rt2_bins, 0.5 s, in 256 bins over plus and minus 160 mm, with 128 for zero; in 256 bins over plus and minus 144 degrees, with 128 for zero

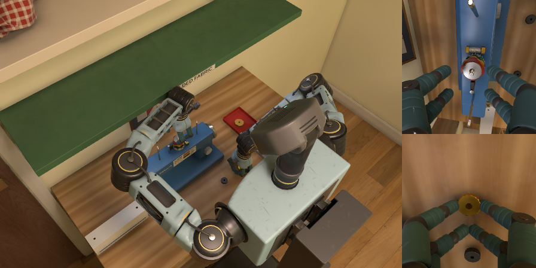R 341 -180 17, 9 1 -100, -99 6 -9, 24, tips 19 -20 130, 19 20 131, -19 7 126, -19 -7 126. L 504 4 270, 16 0 -99, -99 0 -16, 46, tips 19 31 131, 19 -32 131, -19 -30 131, -19 31 131. Base. Camera -141 444 1349, 44 -38 -81, -65 -76 0

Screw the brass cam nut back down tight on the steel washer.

0 129 129 172 128 128 131 234 128 128 128 128 128 128 128 128 128 128 128 128 120 169 143 128 128 128 90 127 138 128 128 118 128 128 117 128 128 138 128 128 128 128
